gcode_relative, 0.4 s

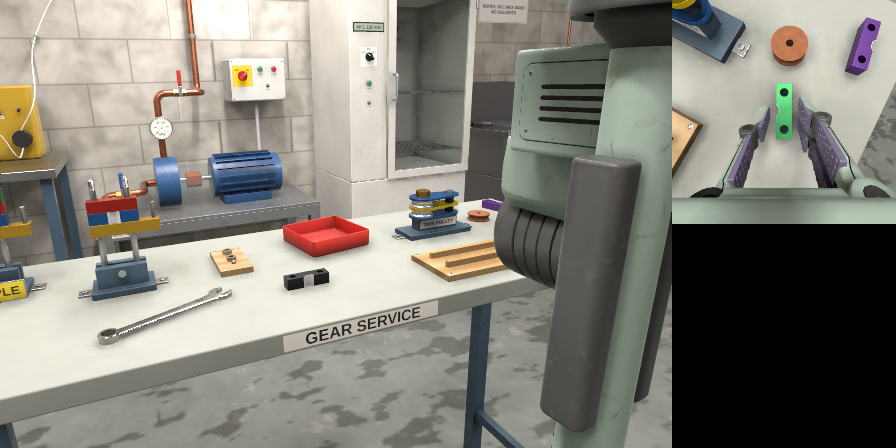R 660 -468 39, 45 18 -87, 38 -93 0, 36. Base. Camera -57 425 336, 84 -46 -29, -49 -87 -2

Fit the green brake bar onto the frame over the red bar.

G91 G1 X0.4 Y0.4 Z-8.4
